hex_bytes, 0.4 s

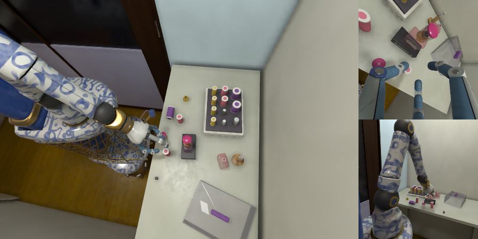R -147 692 163, 63 73 -26, 0 -34 -94, 46, tips 0 -31 147, 27 16 147, -27 16 147. Base. Camera 831, -10 93 36, 99 10 0

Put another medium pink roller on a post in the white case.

69F7A68FC7DB7EE825ACF800800800800800800800800800800800800
